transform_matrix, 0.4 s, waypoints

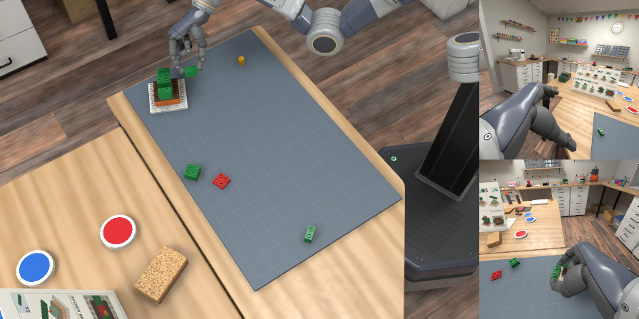R 478 -575 136, 40 48 -78, 77 -64 0, 15, tips 15 26 124, 15 68 125, 6 45 63, -10 43 56, -22 42 51. L 427 105 286, 51 -57 -64, -85 -42 -30, 96, tips 15 12 123, 21 -106 124, 4 -106 125, -13 -107 122, -28 -104 102. Base. Camera 1055 90 1125, -39 -35 -85, -63 78 -4
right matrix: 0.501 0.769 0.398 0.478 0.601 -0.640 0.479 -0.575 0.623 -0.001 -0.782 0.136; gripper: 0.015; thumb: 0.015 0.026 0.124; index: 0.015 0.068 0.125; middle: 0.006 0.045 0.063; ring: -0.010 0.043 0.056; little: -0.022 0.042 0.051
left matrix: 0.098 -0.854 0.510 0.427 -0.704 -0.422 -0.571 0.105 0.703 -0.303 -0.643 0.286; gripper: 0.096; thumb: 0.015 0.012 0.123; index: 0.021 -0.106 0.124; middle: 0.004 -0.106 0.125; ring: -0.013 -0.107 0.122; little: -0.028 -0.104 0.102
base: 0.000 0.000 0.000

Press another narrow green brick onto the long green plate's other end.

right matrix: 0.534 0.733 0.421 0.484 0.576 -0.680 0.453 -0.657 0.619 0.001 -0.786 0.120; gripper: 0.000; thumb: 0.015 0.039 0.121; index: 0.017 0.055 0.122; middle: 0.006 0.045 0.062; ring: -0.011 0.042 0.056; little: -0.021 0.041 0.052
left matrix: 0.099 -0.854 0.510 0.427 -0.704 -0.422 -0.571 0.105 0.704 -0.303 -0.643 0.286
